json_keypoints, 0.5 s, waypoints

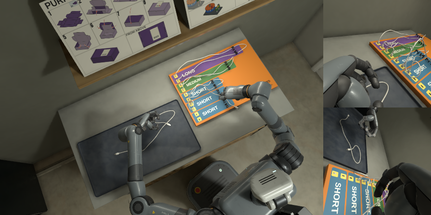R 450 -279 207, 19 -8 -98, 70 71 8, 6, tips 17 30 108, 25 62 109, 6 44 75, -13 40 66. L 600 77 117, -54 -55 -64, -80 58 18, 11, tips 17 -27 107, 26 -65 109, 6 -44 75, -13 -40 67. Base. Camera 286 218 1508, 25 -14 -96, -63 -77 -5
{"right": {"points": [426.4, -269.0, 324.5, 440.4, -287.9, 206.1, 458.9, -269.2, 208.2], "thumb": [17.5, 30.2, 107.9], "index": [25.3, 62.3, 109.3], "middle": [5.6, 43.8, 75.1], "ring": [-13.1, 40.4, 66.5]}, "left": {"points": [664.3, 143.0, 193.7, 587.5, 86.1, 119.6, 612.0, 68.4, 114.1], "thumb": [17.2, -27.2, 107.4], "index": [25.6, -65.1, 108.8], "middle": [5.6, -43.7, 74.8], "ring": [-13.1, -40.3, 66.8]}, "base": [0.0, 0.0, 0.000]}

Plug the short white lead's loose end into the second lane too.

{"right": {"points": [400.2, -306.5, 266.7, 428.7, -319.7, 150.2, 433.1, -293.7, 151.3], "thumb": [17.6, 29.9, 107.9], "index": [25.4, 62.3, 109.3], "middle": [5.6, 43.8, 74.7], "ring": [-13.3, 40.4, 65.8]}, "left": {"points": [664.4, 143.0, 193.5, 587.6, 85.9, 119.5, 612.0, 68.3, 114.0], "thumb": [16.9, -26.6, 107.1], "index": [25.8, -65.0, 108.8], "middle": [5.6, -43.5, 74.6], "ring": [-13.1, -40.3, 66.9]}}
